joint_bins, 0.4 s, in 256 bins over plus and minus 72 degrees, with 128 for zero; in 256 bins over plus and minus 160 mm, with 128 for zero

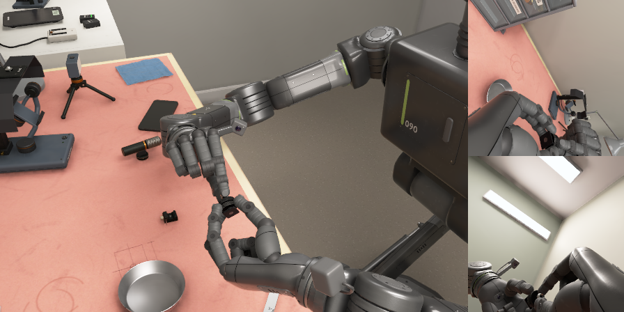R joints 75 16 -54 69 -22 38 99, 591 99 223, 8 95 -30, 11 29 95, 0, tips 15 36 124, 17 55 125, 6 45 63, -10 42 56, -22 41 51. L joints 73 50 -52 89 129 -41 71, 594 129 214, -8 -97 23, -84 19 51, 14, tips 14 -30 124, 23 -59 125, 6 -61 125, -10 -43 56, -22 -42 51. Torso joints 212. Camera 771 526 616, -34 -74 -58, -91 42 0

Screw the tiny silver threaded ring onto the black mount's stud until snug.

144 144 98 156 145 73 176 0 128 128 128 128 128 128 128 128 128 128 128 128 128 128 128 128 128 128 128 128 128 128 1 128 128 128 128 128 128 128 128 128 128 128 128 128 128 128 128
